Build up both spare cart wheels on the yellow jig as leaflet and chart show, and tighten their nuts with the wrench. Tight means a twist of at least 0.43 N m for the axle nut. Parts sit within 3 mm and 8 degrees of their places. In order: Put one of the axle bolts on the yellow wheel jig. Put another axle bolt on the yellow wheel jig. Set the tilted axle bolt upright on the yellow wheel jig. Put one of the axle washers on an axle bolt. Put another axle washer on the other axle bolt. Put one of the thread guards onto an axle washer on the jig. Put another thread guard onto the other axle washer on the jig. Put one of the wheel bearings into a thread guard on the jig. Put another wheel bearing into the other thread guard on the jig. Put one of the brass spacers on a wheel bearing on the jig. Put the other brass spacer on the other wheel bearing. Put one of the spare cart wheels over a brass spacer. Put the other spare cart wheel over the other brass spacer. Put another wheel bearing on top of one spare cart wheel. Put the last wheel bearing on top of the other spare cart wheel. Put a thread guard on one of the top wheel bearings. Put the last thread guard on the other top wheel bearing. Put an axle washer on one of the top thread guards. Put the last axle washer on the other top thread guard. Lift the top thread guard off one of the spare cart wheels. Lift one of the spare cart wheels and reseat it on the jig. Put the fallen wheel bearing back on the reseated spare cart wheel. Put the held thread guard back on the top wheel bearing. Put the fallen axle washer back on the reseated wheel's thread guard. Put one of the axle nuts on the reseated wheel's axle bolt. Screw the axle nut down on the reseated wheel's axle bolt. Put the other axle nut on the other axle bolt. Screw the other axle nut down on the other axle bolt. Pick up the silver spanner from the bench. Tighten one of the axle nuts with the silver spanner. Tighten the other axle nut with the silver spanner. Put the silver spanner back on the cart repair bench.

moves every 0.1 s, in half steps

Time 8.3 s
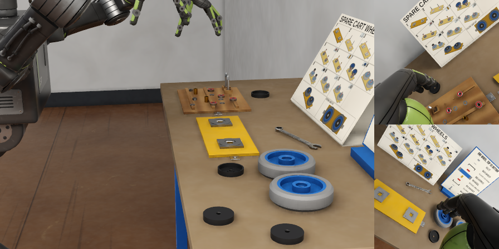C518 R480553597500600501600500509096t515488623i521606624m504606625r487607622l472604602e440532523 L504577689500600500400500492096t515512623i521394624m504394625r487393622l472396602e436565740

R497498500 L498498499
Lm500502500
R498498499 Li498500500m500519499r500511501l500502501
Li496500500m500544485r500542494l502524507
Li495500500m502554462r502563467l506554496
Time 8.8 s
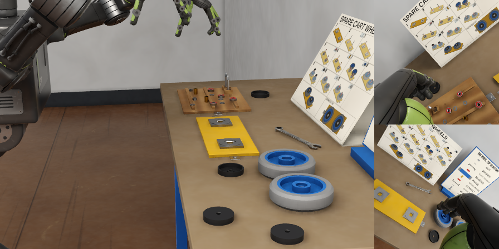C518 R480553597500600501600500509096t515488623i521606624m504606625r487607622l472604602e440532524 L504577689500600500400500492085t515512623i518395624m504429616r487425619l473412608e436565740

Lm502540457r503549448l507560468
Li498500500m502516470l505537455
Lr501503481l501510466
Lm500501494l500500486
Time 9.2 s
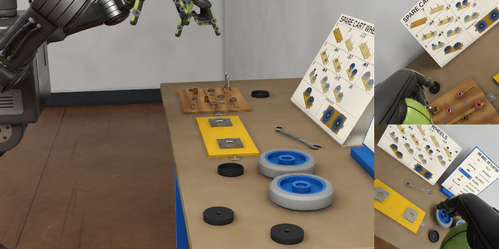C518 R480553597500600501600500509096t515488623i521606624m504606625r487607622l472604602e440532523 L504577689500600500400500492072t515512623i515395624m506456578r490460571l479462564e436565740

L497498500t500499500i500501500m500500496r500500495l500499494
R501510486500498500500 L506510512t500488501i500511501m500500497
R505530464500494500500 L517528530500504500500t500485501i500513501
R509548442500492500500 L529546547500506500500t500487499i500515495
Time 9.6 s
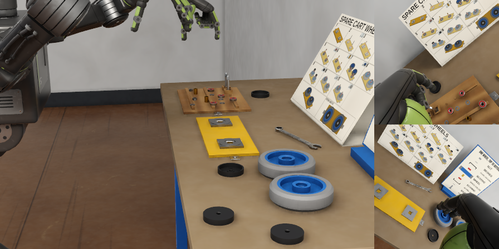C518 R481557591500600501599500512096t515488623i521606624m504606625r487607622l472604602e439535520 L507581694500600500400500494053t515499624i515407625m506456575r490460566l479461560e435567741

R510558427500490500500 L539558557500506500500t500489493i500514487
R512564421500490500500 L540564563500506500500t501487484i501513484
R513564420500490500500 L542564564501508498500t501490485i501510489
R512564421498490499500 L541564566501508498500t500490489i501510495
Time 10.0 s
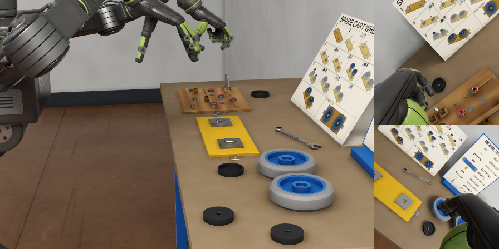C518 R485571574500600501598500520096t515488623i521606624m504606625r487607622l472604602e431551506 L517595707500600500400500499029t517484609i516425608m506456575r490460566l479461560e432574744

R512564421498490499500 L542564564500506500500t501489496i501509499
R512564421500488500500 L542566564498506499500t501488499
R513566420500488500500 L540570560500506497500t501491500i501505500
R513566420498490499500 L529566547501504498500t499502500i500503499m500500499
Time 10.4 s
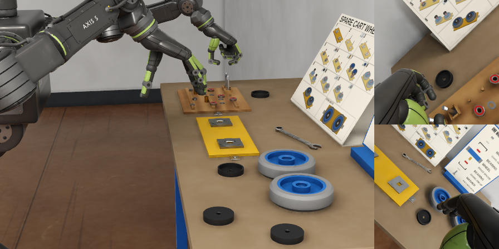C518 R488586557500600501596500528096t515488623i521606624m504606625r487607622l472604602e418564497 L526611721500600500400500504012t517472607i518433608m506456574r490460566l479461560e431580745

R515564421498490499500 L515558526t500496497i502511495m500500497r500499498l500499498e498516499
R512556431500490500500 L506538509501502498500t500501500i500502500m501500500r500499500l501500500
R507544445500492500500 L499514502t501498500m500500501
R504528465 Lt501497499i500501500m500500501r499500500l500501500
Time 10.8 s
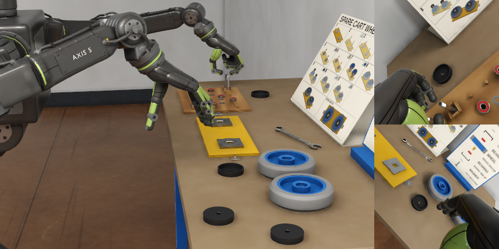C518 R491598543500600500594499534096t515488623i521606624m504606625r487607622l472604602e408571494 L527618723500600500400500505010t517472606i518437607m506456574r490459566l479461560e431583744

Lt500499500i499498500m500500501r500501500l499500500
L499498502i500498501
R499496502
Ll501500500
hold
R497496500
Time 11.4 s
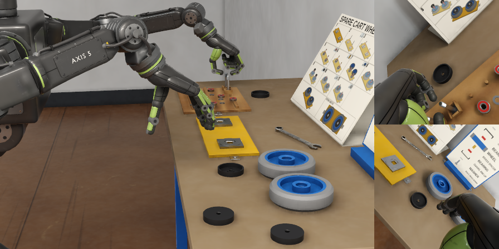C518 R491598542501600500594499534096t515488623i521606624m504606625r487607622l472604602e407571494 L527618723500600500400500505010t517471606i518435608m507456575r490460566l479461559e431583744

R496494502 L497496500
hold
L497496500
R497498500
hold
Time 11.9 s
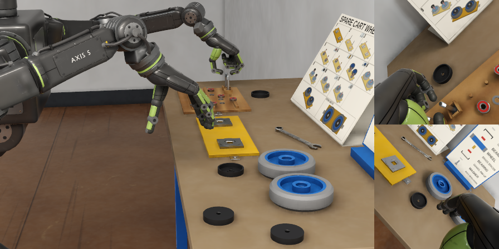C518 R491598542501600500594499534096t515488623i521606624m504606625r487607622l472604602e407571494 L527617723500600500400500505010t517471606i518435608m507456575r490460566l479461559e431583744

L497502500
L500518500
L503532500
L503532500r500499500
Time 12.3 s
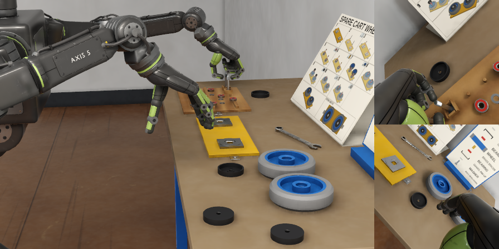C518 R491598542501600500594499534096t515488623i521606624m504606625r487607622l472604602e407571494 L528622723500600500400500505010t517471606i518435608m507456575r490460566l479461559e431584744

L501524498498500499500
hold
L497500500
hold
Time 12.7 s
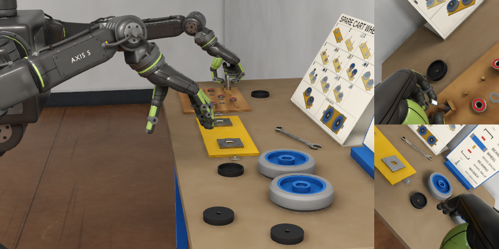C518 R491598542501600500594499534096t515488623i521606624m504606625r487607622l472604602e407571494 L528625723500600500400500505010t517471606i518435608m507456575r490460566l479461559e430586744

hold
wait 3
L499498502
hold
hold
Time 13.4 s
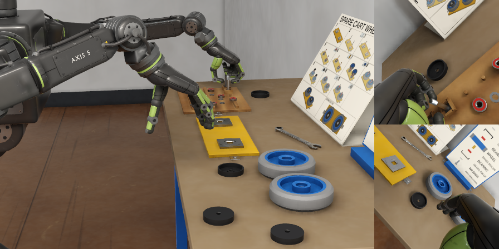C518 R491598542501600500594499534096t515488623i521606624m504606625r487607622l472604602e407571494 L528625723500600500400500505010t517471606i518435608m507456575r490460566l479461559e430586744

Lt500499500i500501500
Lt500495500i500505500
hold
Li500505500
Li501505500
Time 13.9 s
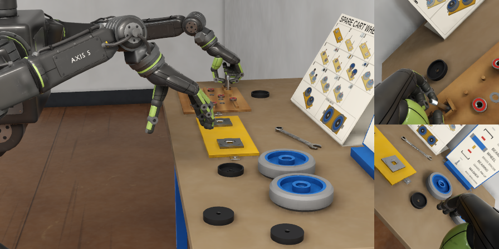C518 R491598542501600500594499534096t515488623i521606624m504606625r487607622l472604602e407571494 L528625723500600500400500505003t517466606i518440608m507456574r490460566l479461559e430586744

Lt500499500i501505500
Lt500498500i501505500
Lt500497500i500505499
Lt500497500i500504499
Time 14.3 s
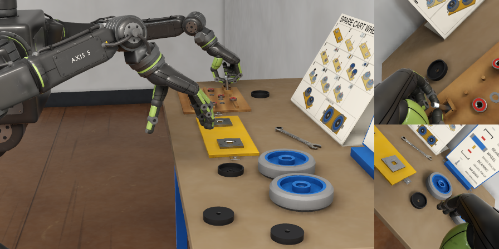C518 R491598542501600500594499534096t515488623i521606624m504606625r487607622l472604602e407571494 L528625723500600500400500505000t517464606i519447608m507456574r490460566l479461559e430586744

Lt500497500
Lt500497500
Lt500496500i500501500
Lt500495500
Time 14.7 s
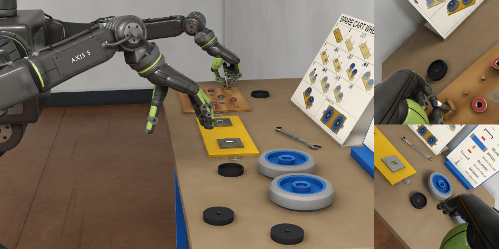C518 R491598542501600500594499534096t515488623i521606624m504606625r487607622l472604602e407571494 L528625723500600500400500505000t517461607i519448608m507457574r490460566l479461559e430586744

Lt500499499
Lt501497498i501505498m500500498r500500499l500500499
Lt501494496i501507496m500500497r500500497l500500497
Li501507496m500500497l501500497
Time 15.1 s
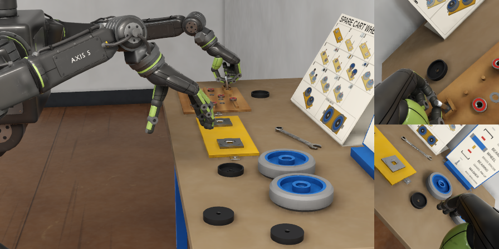C518 R491598542501600500594499534096t515488623i521606624m504606625r487607622l472604602e407571494 L528625723500600500400500505000t517460606i519449608m507457573r490460565l479461558e430586744

L497494500m500500497r500500497
L497484500m500500497r500500497l501499498
L499478502m500500497l500500498
L500476500m500500497r500500497l500500498
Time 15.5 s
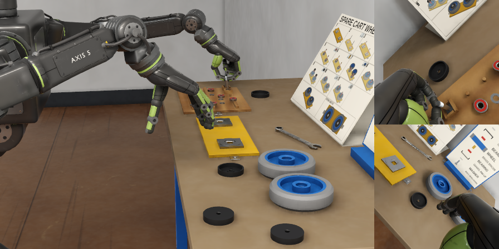C518 R491598542501600500594499534096t515488623i521606624m504606625r487607622l472604602e407571494 L528622723500600500400500505000t517460606i519450608m507456569r491460561l479460555e430585744

L498478499m500500497l500500498
L497478500m500500497r499500497l500499498
L497484500m500500497l500499498
Lt500498499i500502499m500500497r500499498
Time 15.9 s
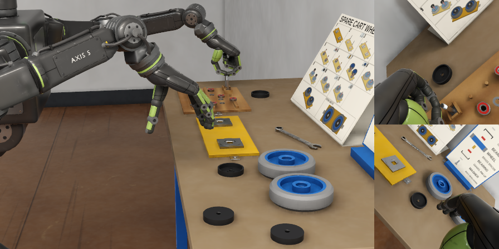C518 R491598542501600500594499534096t515488623i521606624m504606625r487607622l472604602e407571494 L528618723500600500400500505000t517460606i519450608m507456565r490460558l479460552e431584744

Li500501499m499499500r500498500l500499500
Lt501499499m499500502l500500501
Lm500500502r500500501
Lt500500499i500500499m500500502r500500502l501500502
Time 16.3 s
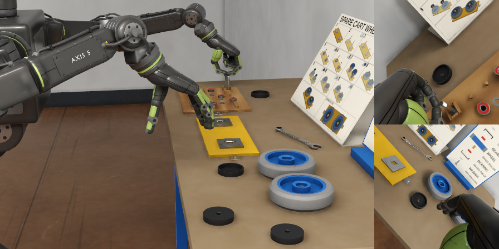C518 R491598542501600500594499534096t515488623i521606624m504606625r487607622l472604602e407571494 L528618723500600500400500505000t518460606i519449608m506456565r490458558l478460553e431584744

Lt500505501i500494500m500501503r500502503l500500502
L499496502t500510501i499488500m500500507r500501506l500501505
Lt500510501i498487501m500500506
Lm500500505r500500504l501501504
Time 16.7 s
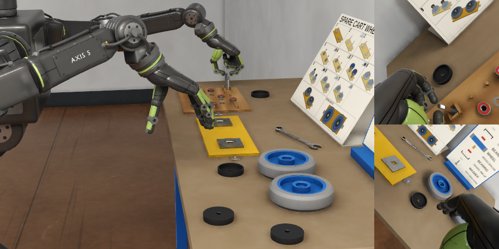C518 R491598542501600500594499534096t515488623i521606624m504606625r487607622l472604602e407571494 L528618723500600500400500505007t517469607i518438608m506457572r490460564l478461557e431583744

Lt500502499i499497500
hold
Li500501500
Li500501500
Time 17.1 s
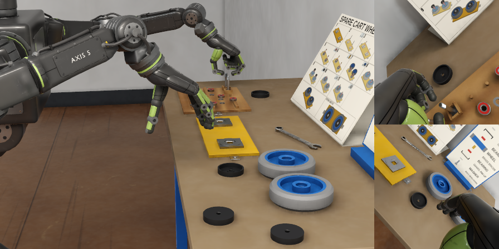C518 R491598542501600500594499534096t515488623i521606624m504606625r487607622l472604602e407571494 L528618723500600500400500505010t517471606i517435608m506457574r490460566l479461559e431583744

hold
L498510496
L500528493
L500534493
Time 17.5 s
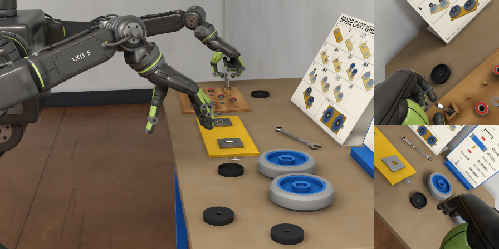C518 R491598542501600500594499534096t515488623i521606624m504606625r487607622l472604602e407571494 L528621722500600500400500505010t517471606i517435608m506457574r490460566l479461559e431585744

L498528499
L497514500
hold
hold
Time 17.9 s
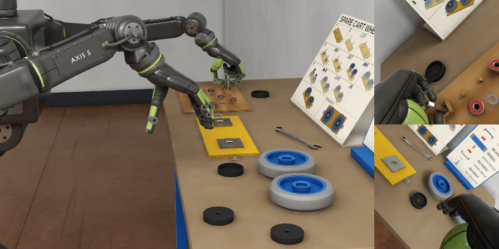C518 R491598543501600500594499534096t515488623i521606624m504606625r487607622l472604602e407571494 L528625721500600500400500505010t517471606i517435608m506457574r490460566l479461559e431586744

L499498502
L502498504
L502496504
L500496503
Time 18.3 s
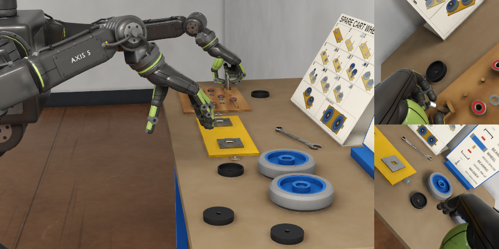C518 R491598542501600500594499534096t515488623i521606624m504606625r487607622l472604602e407571494 L529625722500600500400500505010t517471606i517435608m506457574r490460566l479461559e431586743

hold
hold
Lt500495500i501505500
hold
Li501505500
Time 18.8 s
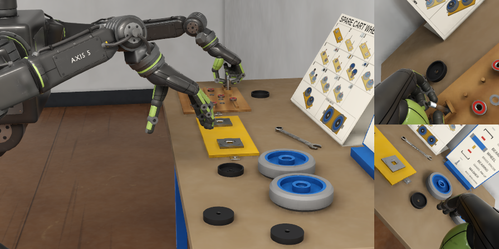C518 R491598542501600500594499534096t515488623i521606624m504606625r487607622l472604602e407571494 L529625722500600500400500505004t517467606i518439608m506457574r490460566l479461559e431586743

Li500505500
Lt500499500i500505500
Lt500498500i500505500
Lt500497500i501505499
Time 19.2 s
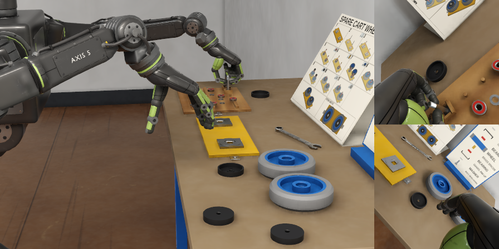C518 R491598542501600500594499534096t515488623i521606624m504606625r487607622l472604602e407571494 L529625722500600500400500505000t517465606i519445609m506457574r490460566l479461559e431586743

Lt500499500i500501499
Lt500500499i500502498
Lt501497497i501504497m500500497r500500498l500500498
L499496502t501496497i501505497r500500497
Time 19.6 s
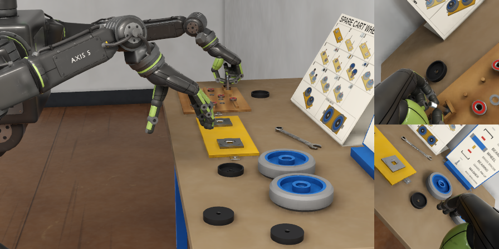C518 R491598542501600500594499534096t515488623i521606624m504606625r487607622l472604602e407571494 L529625722500600500400500505000t518464605i519446607m506457572r490460565l479461558e431586743

L499488502t501495498i501505498m500500497l501500497
L497480500i501505498m500500497r500500497
L497478500t500495498m500500497r500500497l501499497
L497478500t500494498i501506498m500500497r500500497
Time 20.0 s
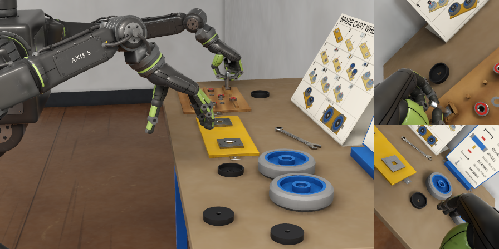C518 R491598542501600500594499534096t515488623i521606624m504606625r487607622l472604602e407571494 L529622722500600500400500505000t518464606i519447608m507457569r490460561l479460555e431585743

L497476500i501506497m500500497r500500497l500500498
L498478499m500500497r500500497l500500498
L500486500t501494497m500500497l500500498
hold
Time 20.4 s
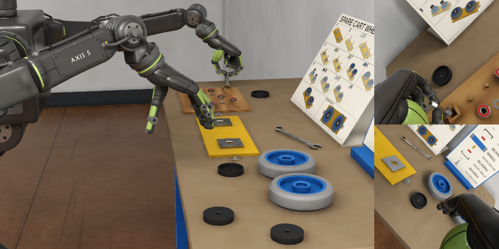C518 R491598542501600500594499534096t515488623i521606624m504606625r487607622l472604602e407571494 L529618722500600500400500505000t517464606i519447608m507457565r491460558l479460552e432584743

Lm500499498r499499499l500499499
L497498500
L497492500
L497466498m500499499r500499499l500499499e502480501
L497436488
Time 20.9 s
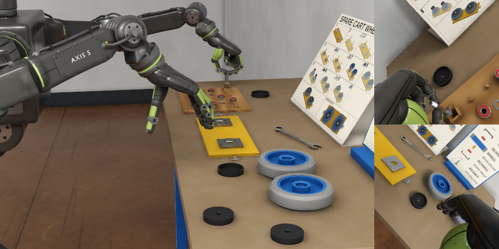C518 R491598543501600500594499534096t515488623i521606624m504606625r487607622l472604602e407571494 L529616722500600500400500505000t517464606i519447608m507455563r490459557l478459551e432582743

L495424464
L492428434500498500500r500498499
L490452410
L490478397500496500500
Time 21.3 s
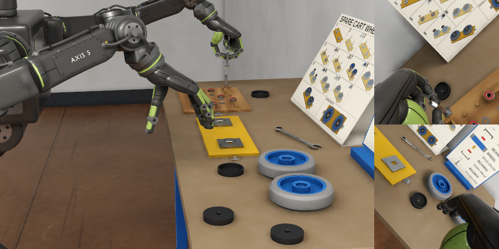C518 R491598542501600500594499534096t515488623i521606624m504606625r487607622l472604602e407571494 L528602709501600500400501504000t517464606i519447608m507455563r490457556l478458551e436577740

L490494394498496499500
L489496392e531492468
L486498392498498499500
L486498392
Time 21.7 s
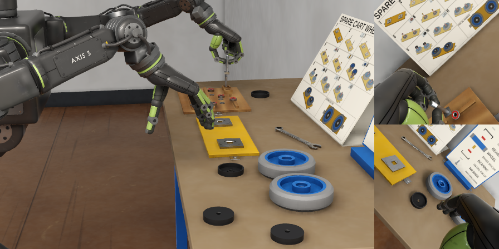C518 R491598542501600500594499534096t515488623i521606624m504606625r487607622l472604602e407571494 L525601685501600499400501501000t517464606i519447608m507455563r490457556l478458551e443576733

L489498392497498500500
L489498392497496500500
L486498392498496499500
L487498395
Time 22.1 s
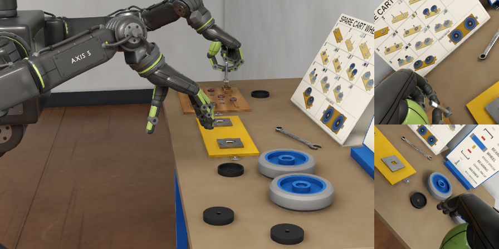C518 R491598542501600500594499534096t515488623i521606624m504606625r487607622l472604602e407571494 L523601661502600498400502499000t517464606i519447608m507455563r490457556l478458551e452576721

L488498396498498499500e535488431
L488498393498496499500
L488498393
L488500393498498499500
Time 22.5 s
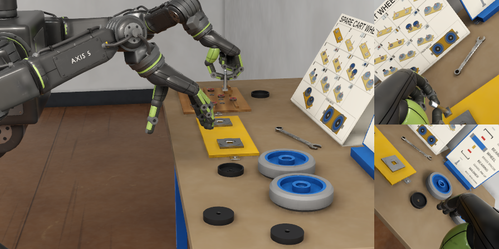C518 R491598542501600500594499534096t515488623i521606624m504606625r487607622l472604602e407572494 L521601637502600498400502497000t517464606i519447608m507455563r490457556l478458551e459574704

L488510396
L488526403498498499500
L490552420498496499500e506520432
L492574441e502530451
